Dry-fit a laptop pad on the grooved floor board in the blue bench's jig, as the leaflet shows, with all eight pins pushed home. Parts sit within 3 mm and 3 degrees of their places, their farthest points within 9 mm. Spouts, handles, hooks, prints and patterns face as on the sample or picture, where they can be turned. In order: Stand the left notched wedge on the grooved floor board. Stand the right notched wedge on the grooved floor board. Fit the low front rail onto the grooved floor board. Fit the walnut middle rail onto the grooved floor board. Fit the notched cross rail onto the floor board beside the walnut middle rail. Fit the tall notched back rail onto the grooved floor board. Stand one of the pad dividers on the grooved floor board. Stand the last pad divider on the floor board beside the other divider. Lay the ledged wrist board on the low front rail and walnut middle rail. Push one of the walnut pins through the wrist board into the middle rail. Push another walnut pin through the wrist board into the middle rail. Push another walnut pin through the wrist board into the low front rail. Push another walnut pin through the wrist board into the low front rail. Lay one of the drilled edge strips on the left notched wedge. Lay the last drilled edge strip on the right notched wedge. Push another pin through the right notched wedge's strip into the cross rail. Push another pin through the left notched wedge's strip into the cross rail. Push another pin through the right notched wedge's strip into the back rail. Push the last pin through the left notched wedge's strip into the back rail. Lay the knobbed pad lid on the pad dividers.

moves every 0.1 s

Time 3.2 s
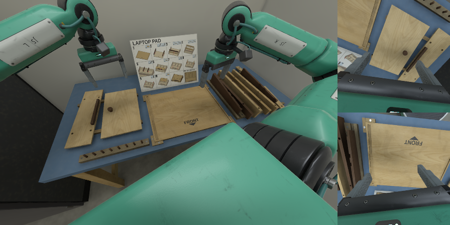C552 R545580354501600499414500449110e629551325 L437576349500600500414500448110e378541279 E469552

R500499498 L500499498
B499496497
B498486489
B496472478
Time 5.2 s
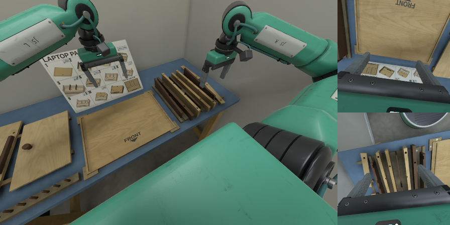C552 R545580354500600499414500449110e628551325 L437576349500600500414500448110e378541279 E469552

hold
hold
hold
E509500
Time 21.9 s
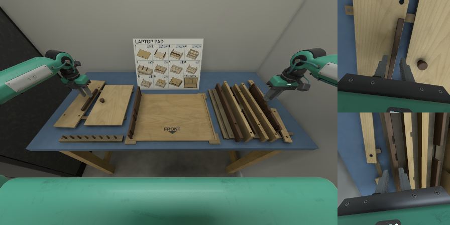C552 R631612359500600499400500499024e653546268 L376620373500600500600500493029e347562284 E500552

hold
L499500499
R499499499
hold
hold
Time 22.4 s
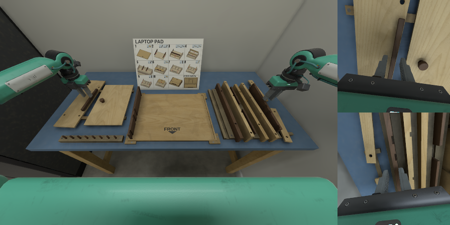C552 R630612359500600499400500499024e653546268 L376620373500600500600500493029e347562284 E500552

R497504498
R494509497
R495515497
R498519498
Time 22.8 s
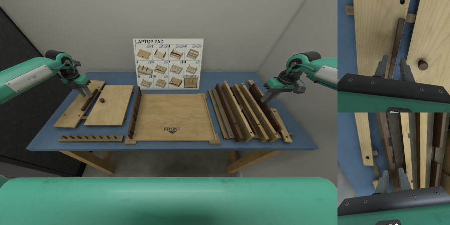C552 R629616358500600499400500499024e653547268 L376620373500600500600500493029e347562284 E500552

R500517499
R500512499
R500506499
hold
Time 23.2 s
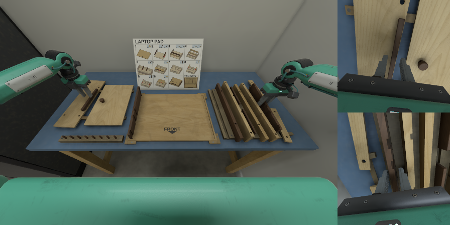C552 R628622358500600499400500499024e653548269 L376620373500600500600500493029e346562284 E500552

hold
R500499499500500500476
hold
hold
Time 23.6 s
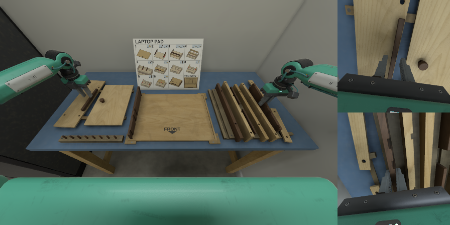C552 R629622358500600499400500499012e653548269 L376620373500600500600500493029e347562284 E500552

hold
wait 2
R500490499
R499479499
R496463499
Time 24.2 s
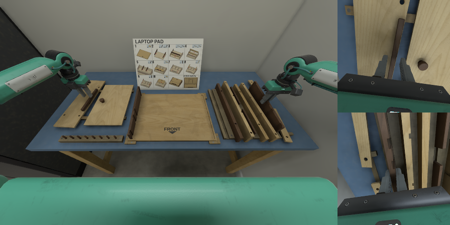C552 R628616358500600499400500499012e653548268 L376620373500600500600500493029e346562284 E500552

R491453498
R479454497e496485505
R465462496e494484510
R454476495e492486515
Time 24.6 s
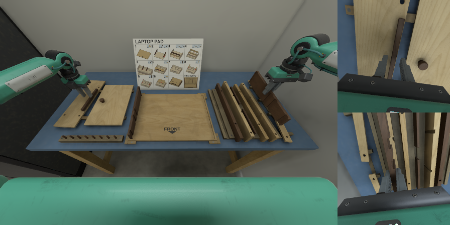C552 R617599357500600500400500499012e652543269 L376620373500600500600500493029e346562284 E500552

R448489494e491489518
R446497494e489490521 L500499499
R446498494e487489523
R446499494e486489524
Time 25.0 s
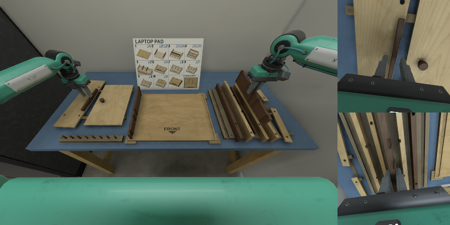C552 R594597355500600499400500499012e648538277 L376620373500600500600500493029e347562284 E500552

R445499494e483490528
R445499494e481488529
R446499494e478488530
R447501494e475488531
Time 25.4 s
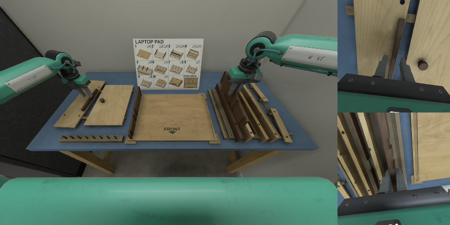C552 R571598353500600499400500499012e640533288 L376620373500600500600500493029e347562284 E500552

R448506494500501500500
R454515495
R464526496
R478534497
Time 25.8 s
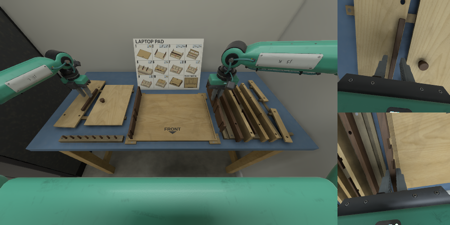C552 R553606351501600499400501500012e630531300 L376620373500600500600500493029e347562284 E500552

R489536497e490512515
R497528498e494509509
R500518499
R501509499
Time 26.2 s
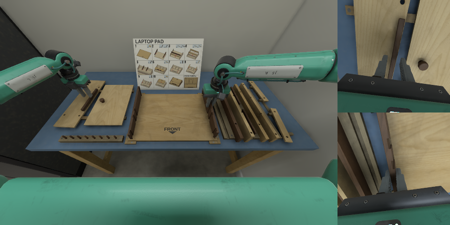C552 R551617351500600499400500500012e628535305 L376620373500600500600500493029e347562284 E500552

R501503499
R501500499
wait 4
R501499499
hold
hold
R501503499
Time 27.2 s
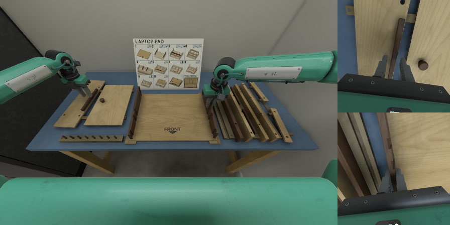C552 R551618351500600499400500500012e628536305 L376620373500600500600500493029e347562284 E500552

R502507499500499501500
R502509499
R501509499
R501510499
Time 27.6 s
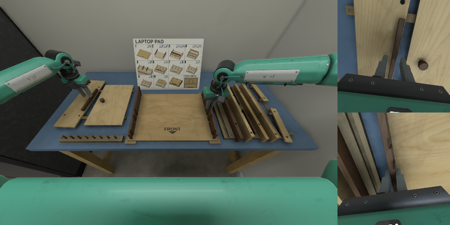C552 R551621351499600499400499499012e628538305 L376620373500600500600500493029e347562284 E500552

R502512499
R502512499
hold
hold
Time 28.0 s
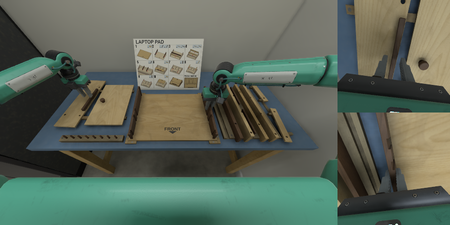C552 R551623352500600500400500500012e628539306 L376620373500600501600500494029e347562285 E500552

hold
R501504499500500500500
R501501499500500500510
R501501499500500500509
hold
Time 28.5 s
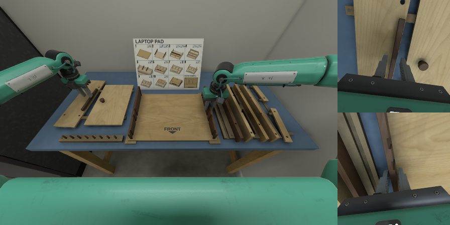C552 R551623351500600500400500499022e628539305 L376620373500600500600500493029e347562284 E500552

hold
R500497498
R500490499
R501481499
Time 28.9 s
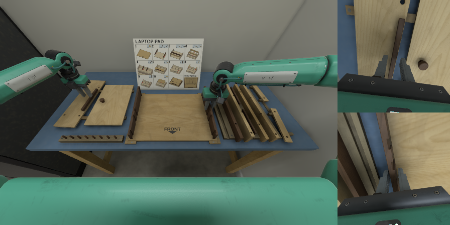C552 R551622351500600500400500499021e628538305 L376620373500600500600500493029e347562284 E500552

R502467499e501485494
R506457499500500500506e503480490
R517457500
R531465501
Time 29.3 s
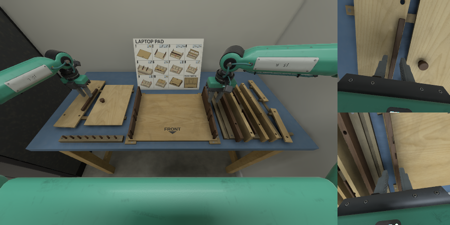C552 R554606351500600500400500499027e631532300 L376620373500600500600500493029e347562284 E500552

R543481502
R549496503
R552506503e521511475
R552509503
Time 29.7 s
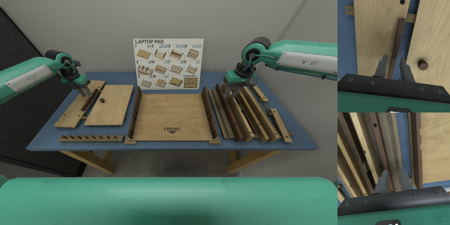C552 R574602353499600499400499499027e641535288 L376620373500600500600500493029e347562284 E500552

R551510503
R551511503
R551511503
R549512502e510509482
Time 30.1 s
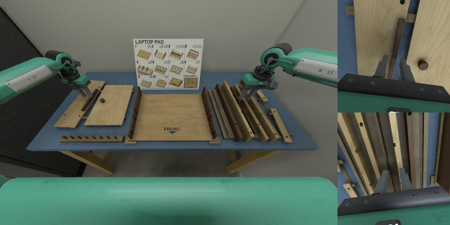C552 R596607355500600499400500499027e648542277 L376620373500600500600500493029e347562284 E500552

R539519502
R527524501
R515523500500500499500
R505515500
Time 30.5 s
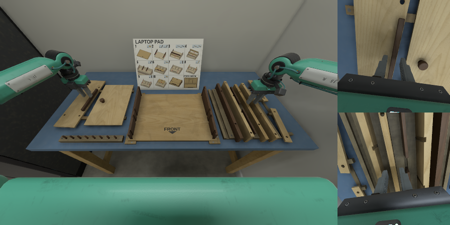C552 R609616355500600499400500499027e651545273 L376620373500600500600500493029e346562284 E500552

R501507499
hold
hold
R499499499
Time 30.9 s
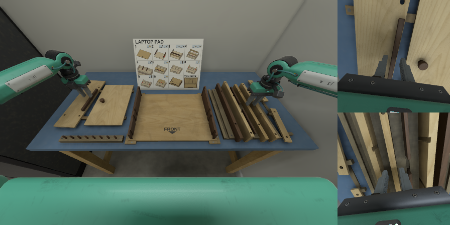C552 R609618355500600499400500499027e651546273 L376620373500600500600500493029e347562284 E500552

hold
hold
hold
R499499499
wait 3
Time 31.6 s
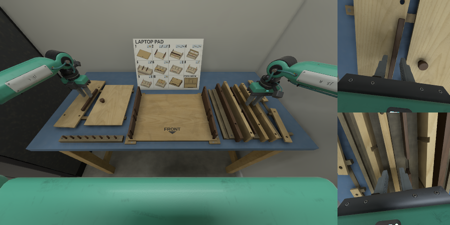C552 R609618355500600499400500499027e651546273 L376620373500600500600500493029e347562284 E500552

R500505499
R500511499
R500516499
R500518499
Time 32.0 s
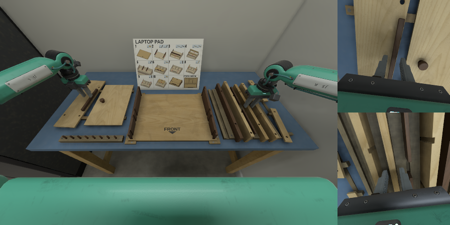C552 R608624355500600499400500499027e651547274 L376620373500600500600500493029e347562284 E500552

R500516499
R500511499
hold
hold
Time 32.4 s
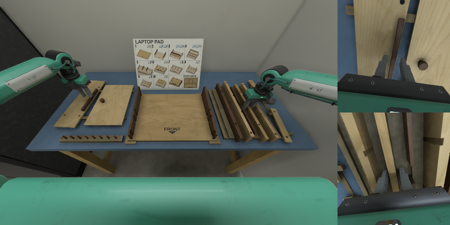C552 R608628355500600499400500499027e650548275 L376620373500600500600500493029e347562284 E500552

R500499499500500500473
hold
hold
hold
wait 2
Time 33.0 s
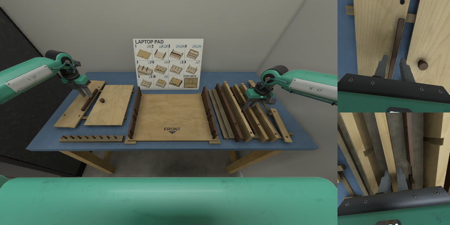C552 R609628355500600499400500500015e650548275 L376620373500600500600500493029e347562284 E500552

R500490499
R499478499
R497462498500501500500e499487498
R493452496500503500500
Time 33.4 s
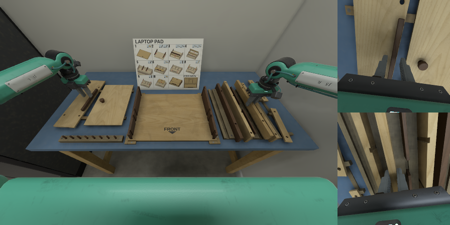C552 R608617355500600499400500501015e650546274 L376620373500600500600500493029e346562284 E500552

R481453492500508500500
R469462487500513499500
R460478483500517499500
R455491482500519500500e492488513
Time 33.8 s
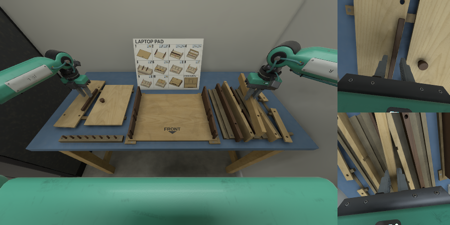C552 R596604351501600500402501518015e650541274 L376620373500600500600500493029e347562284 E500552

R454499481500519500500
R453500481500519500500
R454502480500519500500
R454502481500519501500e485487522
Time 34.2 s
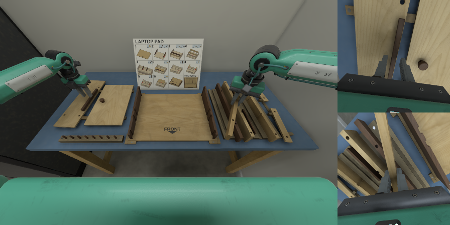C552 R576604343502600499411502545015e645537282 L376620373500600500600500493029e347562284 E500552

R454501481500519501500
R454500481500519500500
R454501480500519500500
R455501481501519500500
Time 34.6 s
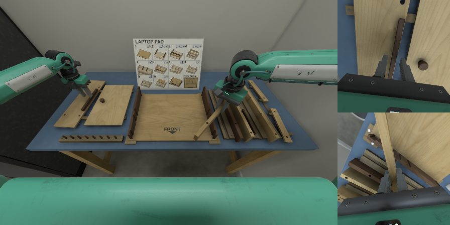C552 R554605334502600499430502571015e637531293 L376620373500600500600500493029e347562284 E500552

R455501481501519500500e469485530
R454501481500520500500e465484531
R455501481500520500500e462486530
R455501481500519500500e460487529
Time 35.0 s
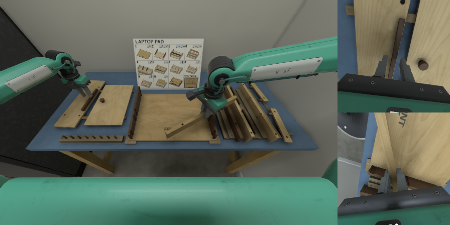C552 R534606326503600499453502588015e622524305 L376620373500600500600500493029e347562284 E500552

R455501481501519500500e457488528
R455501481501519500500e454488526
R455501481501519501500e452489523
R456501482501519501500e451490520
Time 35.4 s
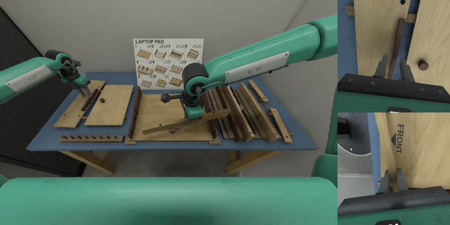C552 R514607318503600500480501598015e603519316 L376620373500600500600500493029e347562284 E500552

R458502483500518500500e452493518
R464503485500516500500e456496514
R477507490501510500500
R490510494501505501500
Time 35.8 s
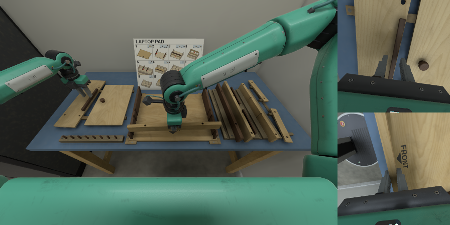C552 R501610313504600500499500600015e585516322 L377620373500600500600500494029e347562284 E500552

R499508498
R502504499
hold
hold
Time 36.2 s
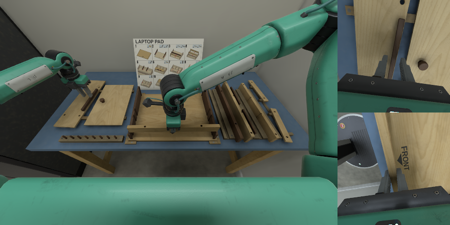C552 R501612313503600500500500600015e584517323 L376620373500600500600500493029e347562284 E500552

hold
hold
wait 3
R502499499
hold
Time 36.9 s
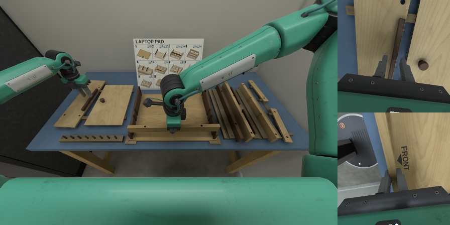C552 R501612313503600500500500600015e584517323 L376620373500600500600500493029e347562284 E500552

hold
hold
R501500499
R501502499
R501504499
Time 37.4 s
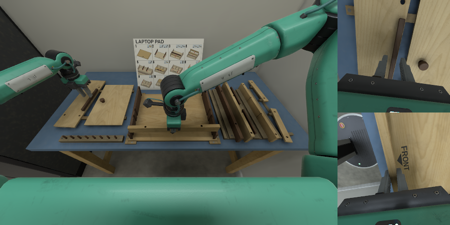C552 R501613313503600500500500600015e584518323 L376620373500600500600500493029e347562284 E500552

R500506499
R500507498
R501508498
R501507499
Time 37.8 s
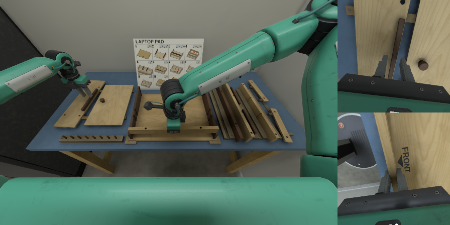C552 R501616313503600500500500600015e583519325 L376620373500600500600500493029e347562284 E500552

R501506499
R501503499
hold
R501499499
hold
R501500499
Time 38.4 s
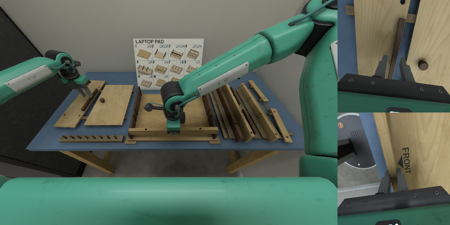C552 R501618313503600500500500600015e582521325 L376620373500600500600500493029e347562284 E500552

R501503499500500501500
R501506499500500502500
R501510499500500502500
R501512499500500502500
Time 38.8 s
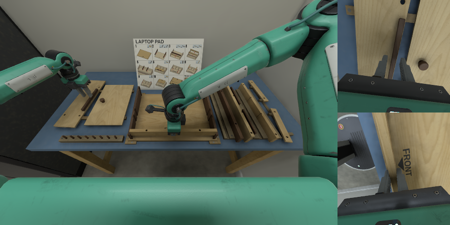C552 R501621313501600500500500600015e583523326 L376620373500600500600500493029e347562284 E500552

R501512499e498507503
R501511499e496505503
R501508499
R501506499
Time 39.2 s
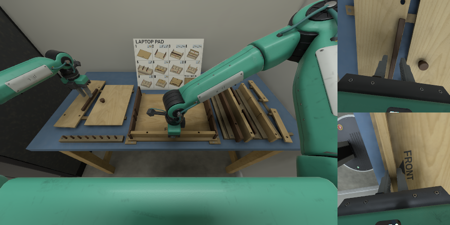C552 R501626313500600500500500600015e582525327 L376620373500600500600500493029e347562284 E500552

R501503499
hold
hold
R501499499
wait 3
R501499499500500500510
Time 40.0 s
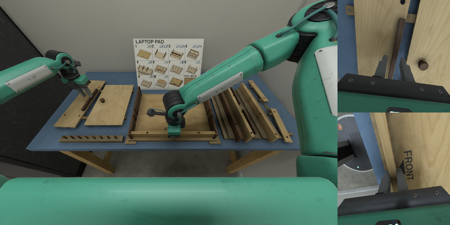C552 R501626313500600500500500600015e582526327 L376620373500600500600500493029e347562284 E500552

R501499499500500500509
hold
hold
R501497499
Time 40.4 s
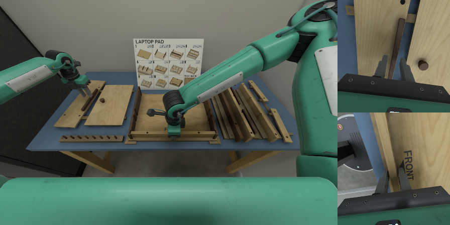C552 R501626313500600500500500600024e582526327 L376620373500600500600500493029e347562284 E500552

R501490499
R503478500500499500503
R507464502500496500500
R514459506500492500500
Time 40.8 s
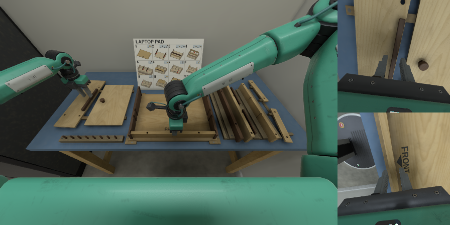C552 R503615314500600500496500600027e586521324 L376620373500600500600500493029e347562284 E500552

R524467511500487500500
R531481515500483500500e538498484
R533493517500481500500e536506486
R532500517500481500500e533511488
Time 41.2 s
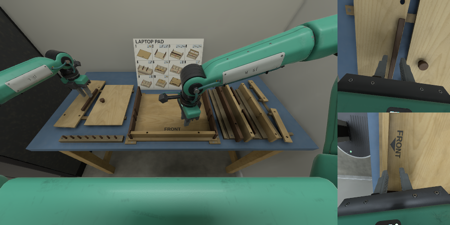C552 R515608321500600500471500596027e601519317 L376620373500600500600500493029e347562284 E500552

R532503516500482500500e532512488
R532502516500482500500
R533502516500481500500
R533502516500481500500
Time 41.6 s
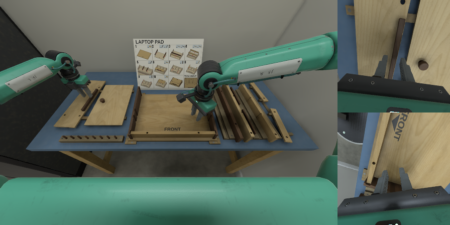C552 R529610328500600499446500584027e615525311 L376620373500600500600500493029e347562284 E500552

R533503516500481500500
R533502516500481499500
R532502517500481499500e520508485
R532502517500481500500e520507484
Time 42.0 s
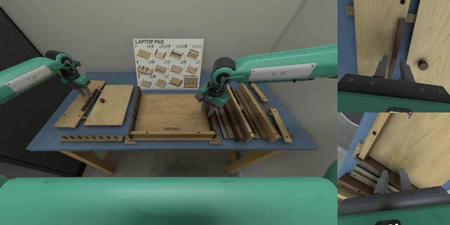C552 R543611336500600499425501566027e626529304 L376620373500600500600500493029e347562284 E500552

R532502517501482500500
R533502516501482500500
R533502516500481500500
R532502516500481500500
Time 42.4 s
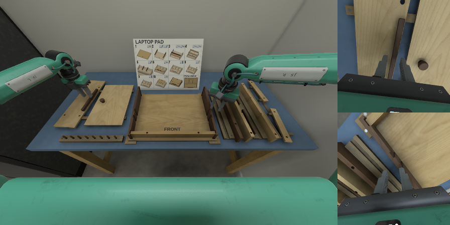C552 R557612343500600499410500543027e634534297 L376620373500600500600500493029e347562284 E500552

R532502517500481499500
R532502517500481499500e509504490
R532502516501481500500
R531502515501482500500
